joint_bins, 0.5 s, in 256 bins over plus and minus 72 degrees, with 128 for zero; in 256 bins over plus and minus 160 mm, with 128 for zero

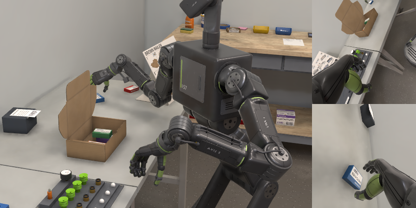R joints -11 32 83 86 49 -77 -82, 165 -760 898, 5 -52 -85, 100 0 6, 75, tips 15 2 124, 21 92 126, 4 92 126, -13 92 122, -28 97 106. L joints 29 58 -19 114 89 -79 -48, 422 249 978, 18 2 -98, -19 98 -2, 52, tips 15 -13 124, 21 -81 125, 4 -80 125, -12 -81 121, -28 -83 109. Torso joints 451. Base. Camera 1034 1321 1704, -47 -80 -36, -86 50 1

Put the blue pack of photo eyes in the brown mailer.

129 125 126 122 129 135 122 158 128 134 128 128 123 128 128 121 128 128 121 128 128 130 127 128 128 128 128 128 128 128 139 128 128 128 128 128 128 128 128 128 128 128 128 128 128 128 128 128 128 128
